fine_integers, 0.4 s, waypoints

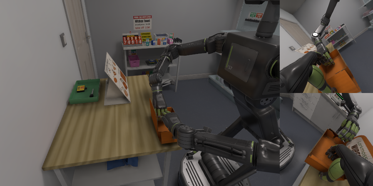R 435 -74 835, -1 3 -100, -1 100 3, 59, tips 15 11 124, 20 89 125, 4 81 124, -12 79 121, -28 81 109. L 433 69 887, 0 -49 -87, -2 87 -49, 88, tips 16 12 120, 21 -90 126, 4 -90 126, -13 -91 121, -27 -92 108. Base. Camera 665 614 1433, -12 -84 -52, -99 16 -2
43469,-7394,83535,92,-31360,-446,5906,1538,1110,12438,2036,8885,12511,437,8148,12409,-1222,7946,12139,-2753,8099,10911,43337,6875,88697,258,-30386,7897,8767,1569,1249,11962,2108,-9022,12558,384,-9014,12563,-1259,-9075,12148,-2683,-9216,10809,0,0,0

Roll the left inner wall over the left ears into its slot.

43129,-7724,82208,148,-31279,110,4412,1540,1497,12434,2092,8520,12553,448,8142,12505,-1226,7928,12136,-2760,8080,10913,43265,7177,89631,274,-28806,12540,7105,1639,398,12199,2137,-9035,12568,389,-9064,12563,-1261,-9114,12145,-2660,-9086,10889,34,6,3
